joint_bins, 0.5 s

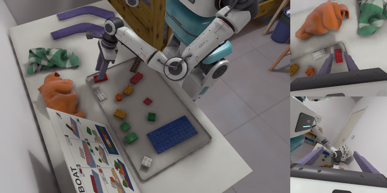R joints 21 26 34 125 -63 98 -47, 347 -195 396, 21 97 -7, 91 -17 38, 128. L joints 55 7 -67 87 -146 91 56, 532 -27 52, 38 -7 -92, -17 -98 0, 46. Torso joints 336. Base. Camera 668 667 814, -28 -50 -82, -88 48 0

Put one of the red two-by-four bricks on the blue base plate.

128 128 128 128 128 128 128 255 121 129 123 123 123 117 128 92 128 128 128 128
